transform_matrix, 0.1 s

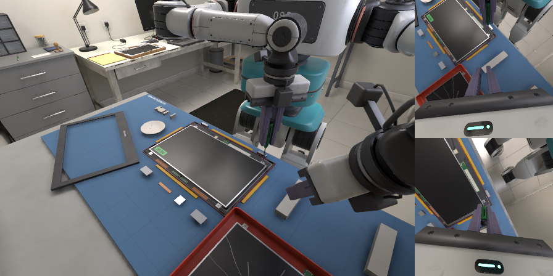R 354 88 98, -1 0 -100, -72 70 0, 13. L 493 211 119, -30 -40 -87, -80 60 0, 16. Base. Camera 793 226 443, -63 -48 -61, -59 80 -2
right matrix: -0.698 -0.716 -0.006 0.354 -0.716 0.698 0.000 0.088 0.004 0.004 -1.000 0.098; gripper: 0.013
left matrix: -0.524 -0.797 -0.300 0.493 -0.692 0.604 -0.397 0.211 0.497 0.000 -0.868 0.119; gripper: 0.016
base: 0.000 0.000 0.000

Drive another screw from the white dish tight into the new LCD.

right matrix: -0.953 -0.304 -0.004 0.354 -0.304 0.953 -0.003 0.088 0.005 -0.001 -1.000 0.096; gripper: 0.000
left matrix: -0.524 -0.797 -0.300 0.493 -0.692 0.604 -0.397 0.212 0.498 0.000 -0.867 0.119
